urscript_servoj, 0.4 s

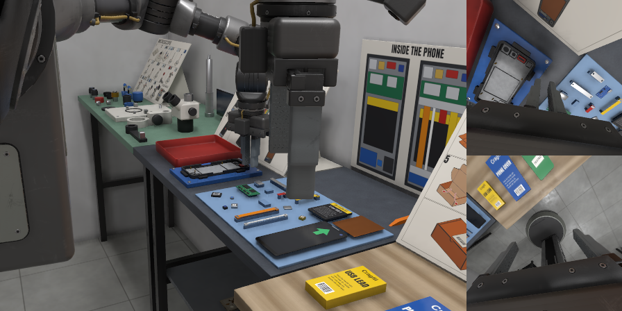R joints 162 5 -147 144 -15 23 -137, 318 -161 1061, 0 0 -100, -31 -95 0, 110. L joints 95 50 -117 74 -69 9 -36, 556 492 829, 0 0 -100, 49 -87 0, 16. Torso joints 699. Base. Camera 135 -508 1188, 34 89 -30, 94 -35 1
servoj([2.8214, 0.0904, -2.5584, 2.5090, -0.2695, 0.3994, -2.3893]) # right
rq_move(0) # right
servoj([1.6529, 0.8684, -2.0339, 1.2874, -1.1992, 0.1557, -0.6198]) # left
rq_move(219) # left
set_torso([0.699])
set_base([0.000, 0.000, 0.0000])

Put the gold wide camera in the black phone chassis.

servoj([1.6163, 0.8333, -1.9303, 1.3908, -1.2508, 0.0859, -0.1735]) # left
set_base([0.000, 0.000, -0.0001])
